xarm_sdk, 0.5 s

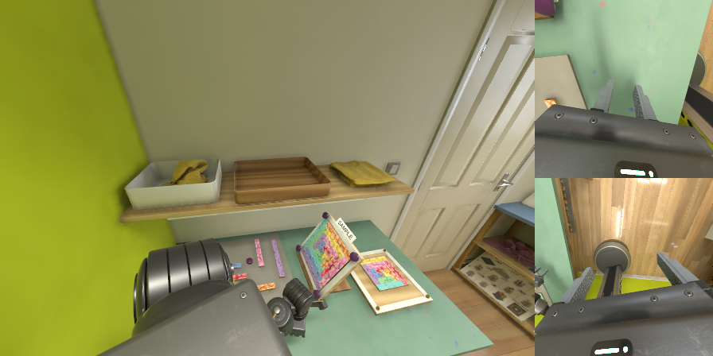R 458 -279 454, 0 0 -100, 0 -100 0, 110. L 344 308 69, 8 1 -100, -60 -80 -5, 35. Base. Head 61 28. Camera 95 79 850, 43 77 -47, 87 -49 0
right.set_servo_cartesian([458.4, -279.2, 453.8, 180.0, 0.0, 0.0])
right.set_gripper_position(850)
left.set_servo_cartesian([344.2, 307.9, 68.6, -177.0, -3.2, -36.9])
left.set_gripper_position(268)
base.move(0.0, 0.0, 0.0)
head.move(60.9, 28.0)

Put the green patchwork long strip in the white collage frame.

right.set_servo_cartesian([458.2, -279.2, 453.8, 180.0, -0.1, 0.0])
left.set_servo_cartesian([282.2, 454.8, 67.1, -177.2, -2.3, -6.5])
head.move(60.8, 28.1)
